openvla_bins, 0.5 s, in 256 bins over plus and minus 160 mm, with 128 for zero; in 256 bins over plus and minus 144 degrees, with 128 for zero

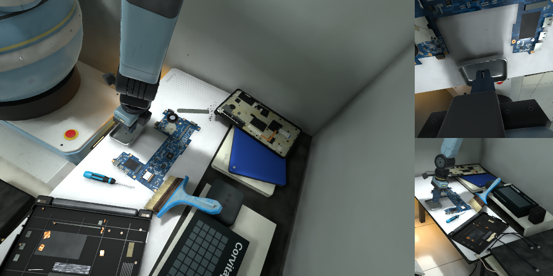R -230 -34 643, -38 42 83, -44 71 -56, 3. Camera 595, 17 -54 -82

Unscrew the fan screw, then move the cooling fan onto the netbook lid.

128 131 133 128 128 128 12
